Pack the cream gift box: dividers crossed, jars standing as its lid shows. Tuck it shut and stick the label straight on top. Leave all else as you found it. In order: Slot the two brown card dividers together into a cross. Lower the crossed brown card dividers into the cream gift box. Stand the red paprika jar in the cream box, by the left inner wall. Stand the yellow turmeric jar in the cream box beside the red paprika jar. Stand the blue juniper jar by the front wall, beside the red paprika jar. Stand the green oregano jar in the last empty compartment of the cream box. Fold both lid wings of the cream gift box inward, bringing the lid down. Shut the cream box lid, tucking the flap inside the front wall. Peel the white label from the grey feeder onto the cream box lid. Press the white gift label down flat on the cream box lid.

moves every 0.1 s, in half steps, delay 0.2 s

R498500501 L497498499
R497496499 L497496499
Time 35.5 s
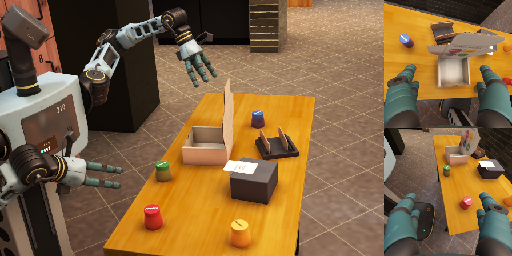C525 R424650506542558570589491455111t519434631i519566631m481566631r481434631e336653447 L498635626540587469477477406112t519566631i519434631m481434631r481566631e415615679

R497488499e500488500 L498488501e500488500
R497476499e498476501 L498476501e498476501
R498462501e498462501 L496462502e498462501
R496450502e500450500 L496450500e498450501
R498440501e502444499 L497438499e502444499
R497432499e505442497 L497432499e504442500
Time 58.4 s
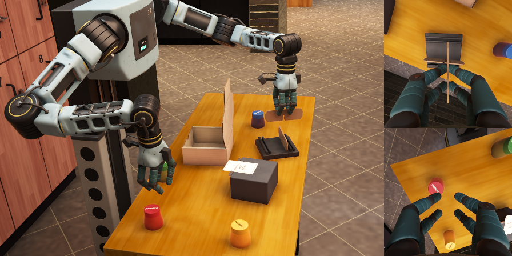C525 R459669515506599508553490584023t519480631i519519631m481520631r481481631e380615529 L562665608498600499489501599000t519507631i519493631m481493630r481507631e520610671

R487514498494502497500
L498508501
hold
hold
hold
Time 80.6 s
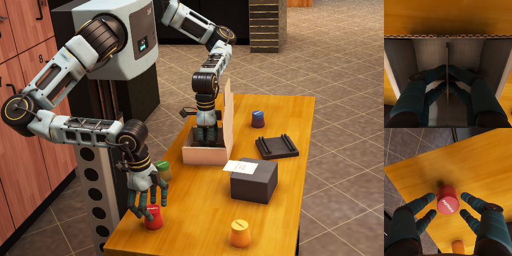C525 R455682513510599502553493584046t519469631i519531631m481531631r481469631e378618535 L497687606500600498522502598000t519505630i519493631m481493630r481506630e515620680

Rt500512500i500488500m500488500r500512500 Lt500501500i500499500m500499500r500501500
Rt500502499i500497499m500497499r500503499 L499502503t500503500i500497500m500497500r500503500
Rt500506498i500490497m500490497r500510497 L499492503t500505500i500495500m500495500r500505500
Rt500511496i500483494m500483494r500517494 L499478503t500511500i500490499m500490500r500510500
Rt500514495i500479492m500480492r500520492 L499462503t500510501i500491500m500490501r500510501
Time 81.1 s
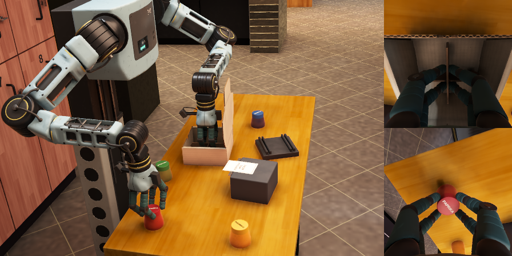C525 R455683513510599502553493584025t519479630i519520630m481520630r481480630e378618535 L497686606500600498522502598005t519510630i519489631m481490630r481510630e515620680

Rt500509497i500485495m500486495r500515495 L498452505t500506501i500494500m500494501r500506501
L502444517500498500500
R499494503 L510442533498496501500
R499478503 L521448557498494501500
R500458504 L529460577496492502500e510468583
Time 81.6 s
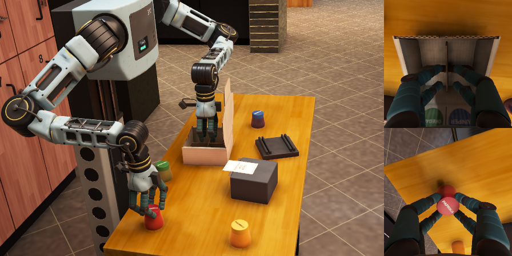C525 R455682513510599503553493584022t519481630i519519630m481519630r481482630e378618535 L498676609500600498521502598020t519518631i519482631m481482631r481518631e517617683

R510444519504498503500 L533472593497490504500
R524438542507496505500 L534482600499490503500
R544446567511492508500t500510497i500483493m500484494r500517493 L531490601499492503500
R560458588512490510500t500512496i500481492m500482493r500519492 L527496603501494502500
R564468604510488511500t500513496i500478491m500480492r500521491e575512440 L518502603504496503500
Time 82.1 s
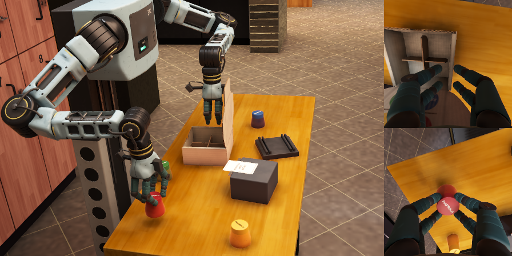C525 R460672520507600507551491586021t519481630i519519630m481518630r481482630e380618531 L505671628498600495514505599020t519518631i519482631m481482631r481518631e517610704

R559472613506488511500 L515508603505498502500
R553474619500490509500 L529510591507502501500
R550474621497490506500i500479491e608510448 L553512576508504498500
R546474623492492506500e627514454 L578508554508506498500
R545474621490492507500e643526475 L592506538507506496500
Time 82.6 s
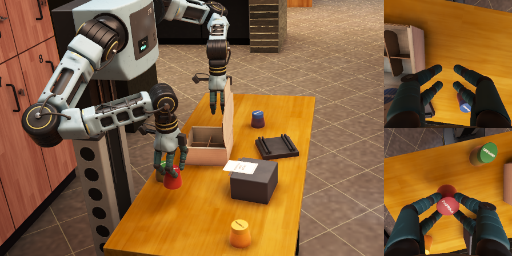C525 R472666542499600509545493589021t519481630i519518630m481518630r481482630e399620518 L511672647498600499514502599020t519518631i519482631m481482631r481518631e509604722

R543476622488492507500e654540501 L600504522507506496500
R544474623487490505500e662544526 L599502516507506496500
R545476625487490505500e666538542 L592502513507506496500
R547476624489488501500e669514547 L585500512506506495500
R549480623491488500500e663494552 L570500508
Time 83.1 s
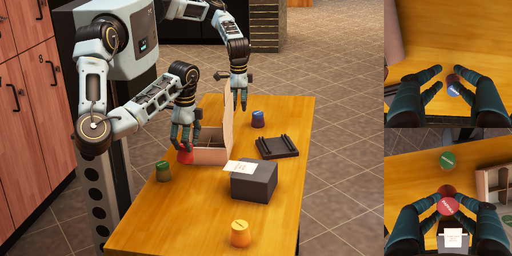C525 R483661570494600498539505592020t519481630i519518630m481518630r481482630e431628519 L534673652499600505519496598020t519518631i519482631m481482631r481518631e511601722

R551482622496488497500e649482560 L557500506503502496500
R556488620501488493500e632470562 L540498504503502496500
R560492618506486490500e617456556 L527498504
R563498612512484485500e601446546 L513498502
R565504602516484483500e583442538
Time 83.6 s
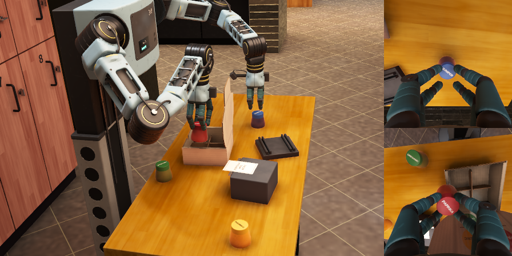C525 R494659594497600494532506595020t519481630i519518630m481518630r481482630e463625531 L544673654501600507521493598020t519518631i519482631m481482631r481518631e514601718

R559510587518486482500e558460533
R549514572517488484500
R531520547512490489500
R515522524
R504518507503498496500
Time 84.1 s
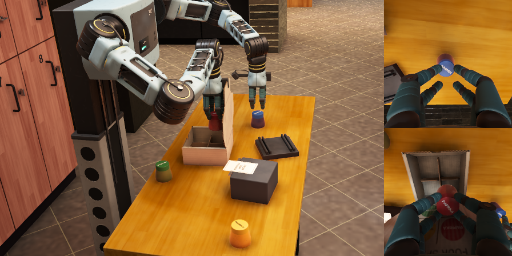C525 R506662612507600504522494597020t519481630i519518630m481518630r481482630e475618539 L545674654502600507521493598020t519518631i519482631m481482631r481518631e514601718

hold
hold
hold
hold
hold
hold
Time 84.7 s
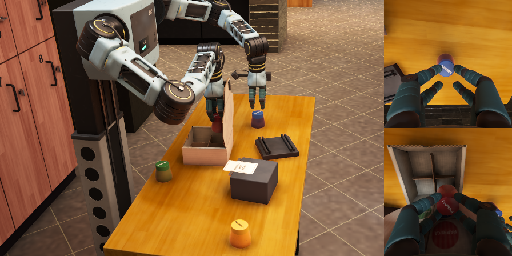C525 R507664612508600505521493597020t519481630i519518630m481518630r481482630e475618539 L545674654502600507521493598020t519518631i519482631m481482631r481518631e514601718

L498498496
hold
L498498496
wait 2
R497514499
R497532499
R499548498
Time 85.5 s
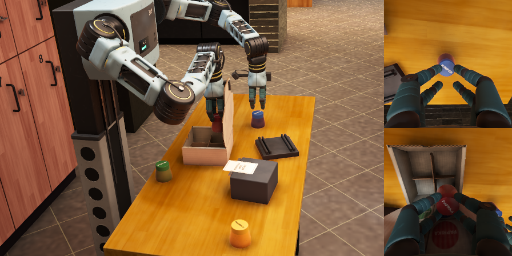C525 R507664613508600505521493597020t519481630i519518630m481518630r481482630e475619539 L545673653502600507521493598020t519518631i519482631m481482631r481518631e514601718

R498554496
R496552497t499513495i501479491m501481492r501521491
R494548497i501479491m501481492r501521491
R495540496i501479491m501481492r501521491
R494534497i501479491m501481492r501521491
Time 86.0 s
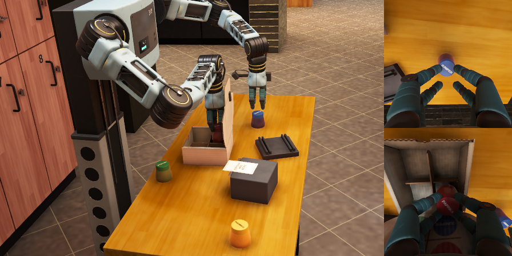C525 R507676612508600505521493597020t519481630i519518630m481518630r481482630e472622539 L545673653502600507521493598020t519518631i519482631m481482631r481518631e514601718

R495528496i501479491m501481492r501521491
R495524496i501479491m501481492r501521491
Ri501479491m501481492r501521491
Ri501479491m501481492r501521491
Ri501479491m501481492r501521491
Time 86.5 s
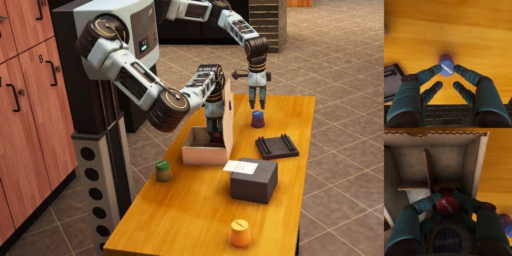C525 R506682612508600505521493597020t519481630i519518630m481518630r481482630e470624539 L545673653502600507521493598020t519518631i519482631m481482631r481518631e514601718

Ri501479491m501481492r501521491
Ri501479491m501481492r501521491
Ri501479491m501481492r501521491
Rt500507498i501489496m501490497r501511496
Rt500499500i500499500m500499500r500499500
R497496499t500498500i500502500m500502500r500498500
Rt500496500i500504500m500504500r500496500
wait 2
R497490499
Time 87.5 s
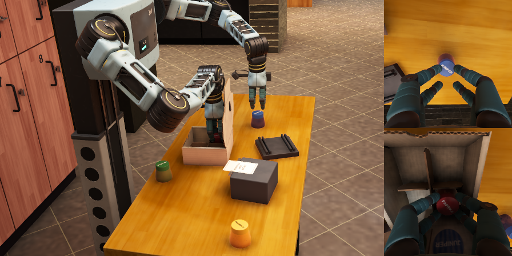C525 R506682612508600505521493597028t519477630i519522630m481522630r481478630e470624539 L545673653502600507521493598020t519518631i519482631m481482631r481518631e514601718

R497472499t500499500i500502500m500502500r500498500
R487454496t500498501m500503501r500497501
R469442489498502496500i500502501
R440446480495506494500t500498501i500502501
R406464471493510490500
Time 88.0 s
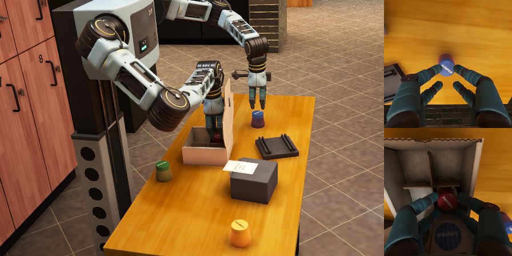C525 R504675611509599505522493597033t519475631i519524630m481524631r481475631e470623538 L545674653502600507521493598020t519518631i519482631m481482631r481518631e514601718

R384482455491512491500i500501500m500501500
R381496436491514491500
R403502413491514496500
R442502390493512499500e423462409
R482500372496510505500e418438403
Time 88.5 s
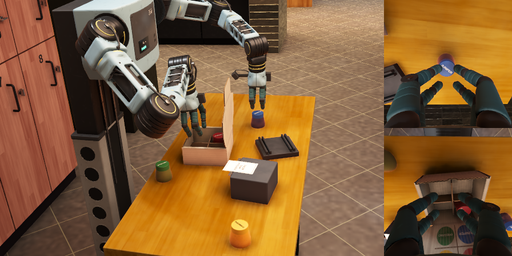C525 R484671600516599498529497596035t519474631i519526631m481526631r481475631e460623527 L545673653502600507521493598020t519518631i519482631m481482631r481518631e514601718

R515498366497510506500e420424408
R538498365497508508500 L497500499
R551496369498506510500
R560496374498506510500
R566494375500506509500
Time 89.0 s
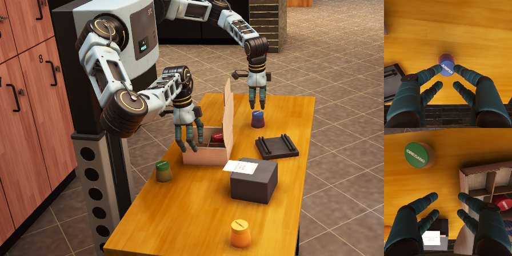C525 R486671573511599495535500594035t519474631i519526631m481526631r481475631e444608508 L545673653502600507521493598020t519518631i519482631m481482631r481518631e514601718

R566494375500506509500
R565494374500506509500
R562494373499506507500
R557494373499506507500
R552492371498508505500
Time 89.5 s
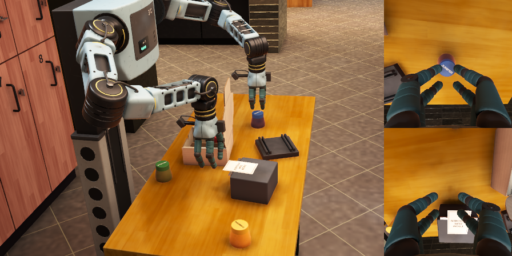C525 R502670543503600496540502592035t519474631i519526631m481526631r481475631e437600504 L545674653502600507521493598020t519518631i519482631m481482631r481518631e514601718

R547494369496508505500
R539494367495510503500
R529494365496510500500
R519494364494512497500
R510496364493514495500
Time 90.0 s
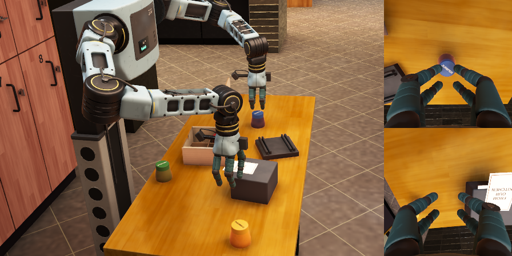C525 R511669514500600495545505589035t519474631i519526631m481526631r481475631e437597503 L545674653502600507521493598020t519518631i519482631m481482631r481518631e514601718

R504502374493514495500e499490498
R501512394493512495500
R499522424
R498530458
R497526486
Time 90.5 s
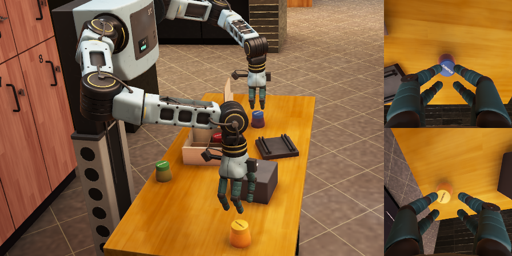C525 R512670491502600492553506585035t519474631i519526631m481526631r481475631e436596503 L545673653502600507521493598020t519518631i519482631m481482631r481518631e514601718

R497516499
hold
hold
hold
hold
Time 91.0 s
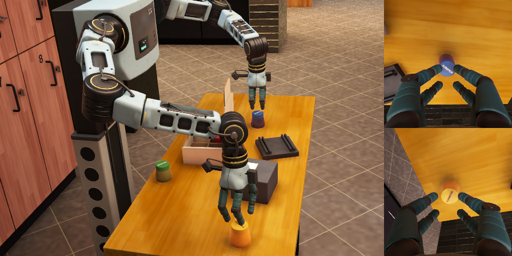C525 R512674489503600491553507585035t519474631i519526631m481526631r481475631e437597503 L545673653502600507521493598020t519518631i519482631m481482631r481518631e514601718

hold
R499498503
R500498504
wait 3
R498512501t499495500i500505500m500505500r500494500
R498526501
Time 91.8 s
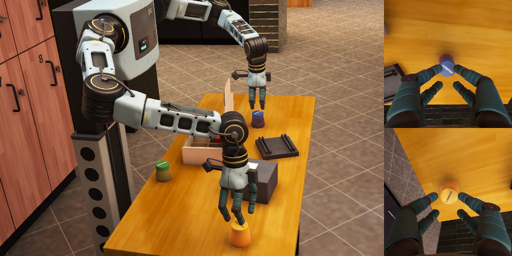C525 R512674489503600491553507585035t519474631i519526631m481526631r481475631e437597503 L545673653502600507521493598020t519518631i519482631m481482631r481518631e514601718

R498536501r500495500
R498538501t500498500
R499532503
R499524503
hold
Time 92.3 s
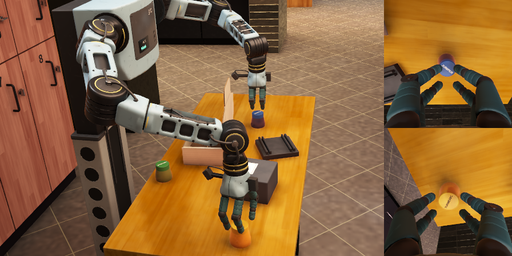C525 R512680489502600491553507585045t518469631i519530631m481530631r481469631e439600504 L545673653502600507521493598020t519518631i519482631m481482631r481518631e514601718

R496504502
R498500501
hold
hold
R498500501t500506500i500494500m500494500r500506500
Rt500512500i500488500m500488500r500512500
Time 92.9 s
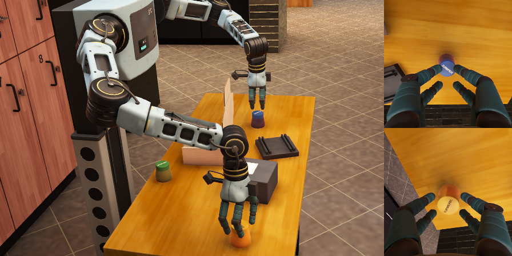C525 R512682489502600491553507585045t518469631i519531631m481530631r481469631e439601505 L545673653502600507521493598020t519518631i519482631m481482631r481518631e514601718

Rt500512500i500488500m500488500r500512500
R499500503t500502499i500497499m500497499r500503499
Rt500506498i500490497m500490497r500510497
Rt500511496i500483494m500485494r500515494
Rt500509497i500488496m500488496r500512496
Rt500509497i500487496m500487496r500512496
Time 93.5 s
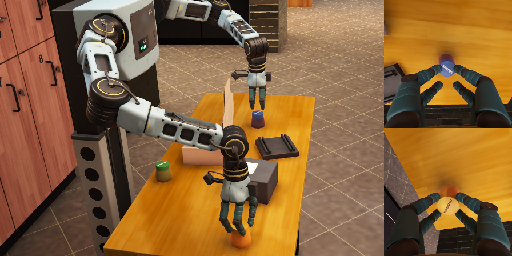C525 R512683489502600491553507585024t518480631i519520630m481519630r481481630e439601505 L545673653502600507521493598020t519518631i519482631m481482631r481518631e514601718

Rt500510497i500486495m500487495r500513495
R498494501
R498476501t500509497
R497456506
R489444531
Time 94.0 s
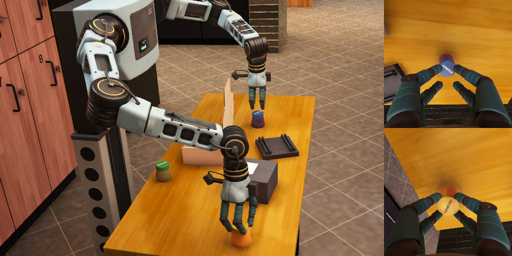C525 R512682489502600491553507585023t519481630i519520630m481518630r481482630e439600504 L545673653502600507521493598020t519518631i519482631m481482631r481518631e514601718

R477442559501498502500
R468454594502494504500t500511496i500483494m500484494r500515494
R461468615502492504500t500512496i500481493m500482493r500518493
R458482631502490504500t500514495i500478491m500480492r500520492
R455488634502490504500
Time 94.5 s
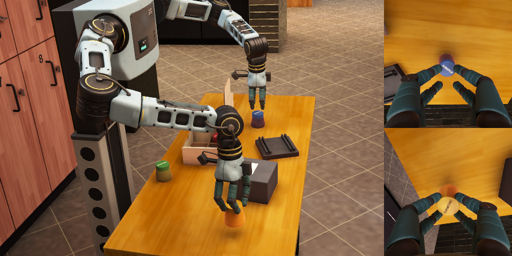C525 R507671505502600491550507586022t519481630i519520630m481518630r481482630e433596502 L545673653502600507521493598020t519518631i519482631m481482631r481518631e514601718

R456488636504490503500t499513495
R456486636503488501500e508504503
R457486638503486501500e515508503
R460486639500484500500e528514506
R462484639500484500500
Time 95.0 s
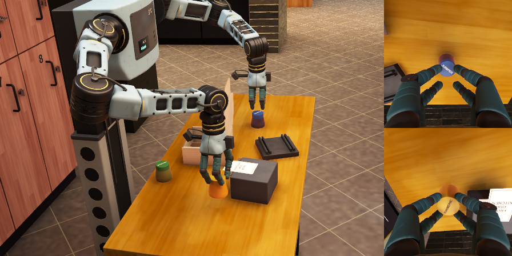C525 R499669531502600491543507590022t519481630i519520630m481518630r481483630e432596502 L545674653502600507521493598020t519518631i519482631m481482631r481518631e514601718

R464484638500482500500
R471482639502482499500
R479480640502482499500
R494478639502484499500
R509478638499486498500
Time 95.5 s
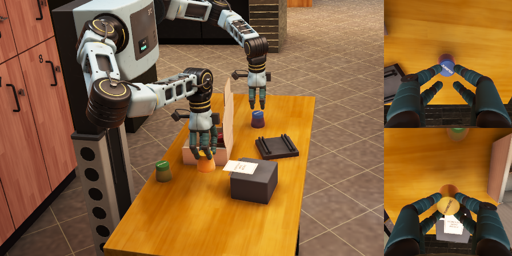C525 R493666561504600491532507595022t519481630i519520630m481518630r481483630e443603506 L545673653502600507521493598020t519518631i519482631m481482631r481518631e514601718

R528478632499488498500e616534579
R543478624502490499500
R547484606502492499500
R542492589502494499500
R528506558
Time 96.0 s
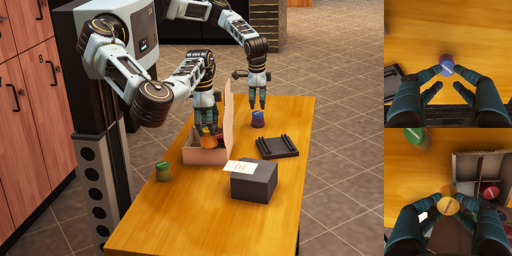C525 R500661590505599491523508597022t519481630i519520630m481518630r481483630e467611523 L545674653502600507521493598020t519518631i519482631m481482631r481518631e514601718

R513516529502496499500
R503514510502498499500
R498508501
hold
hold
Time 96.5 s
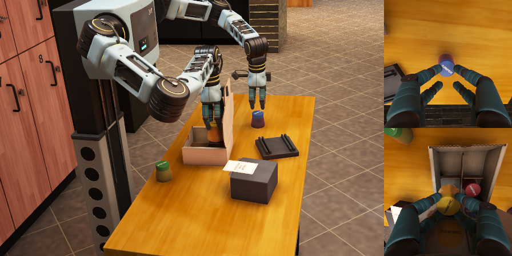C525 R503664596505599491521507597022t519481630i519520630m481518630r481483630e472613530 L545674653502600507521493598020t519518631i519482631m481482631r481518631e514601718

hold
hold
Ri501478491m501480491r501519492
R498498496
hold
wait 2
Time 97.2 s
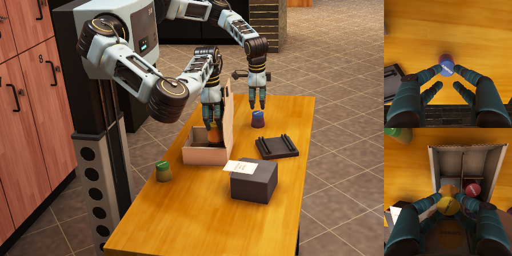C525 R503664596506599492521507597022t519481630i519520630m481518630r481483630e472613529 L545674653502600507521493598020t519518631i519482631m481482631r481518631e514601718

R499516498 L497506499t500506500i500494500m500494500r500506500
R498532496 L497512499t500514500i500487500m500487500r500513500
R496548497 L497520499
R497554499 L497524499t500508500
R497552499 L497526499
R496546502 L497524499
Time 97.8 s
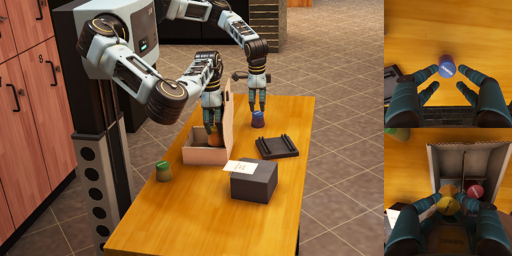C525 R503671595505599492521507597022t519481630i519520630m481518630r481483630e470615530 L545677653502600507521493598044t519530631i519470631m481471632r481529631e514602717

R495540503 L497522499r500501500
R496534505 L497520499
R496530505 L497516499
R496524505 L497510499
hold
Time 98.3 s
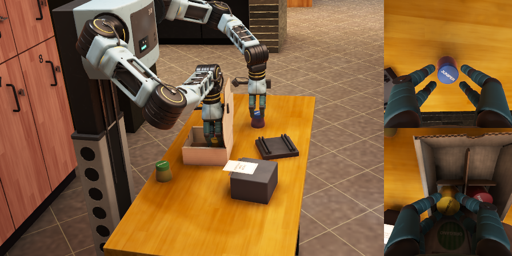C525 R503679596505599492521507597022t519481630i519520630m481518630r481483630e469618531 L545681653502600507521493598046t519531631i519469631m481469631r481531631e514604716

R497506499
hold
hold
hold
R497498499t500506498i501488496m501489496r501510497 L498500501t500488500i500512500m500512500r500488500
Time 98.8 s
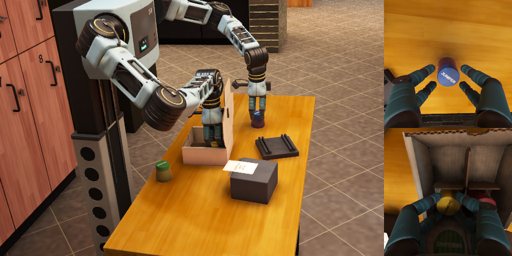C525 R503682596506600492521507598022t519481630i519520630m481518630r481483630e469619531 L545682653502600507521493598046t519531631i519469631m481469631r481531631e514604716

R497496499t500499500i500499500m500499500r500499500 L498502501
Rt500498500i500502500m500502500r500498500 Lt500488500i500512500m500512500r500488500
Rt500496500i500504500m500504500r500496500 Lt500497499i500504499m500505499r500495499
Lt500494497i500510496m500510496r500491496
R498496501 Lt500490496i500516494m500516494r500485494
R498482501i500502500m500502500 Lm500515494
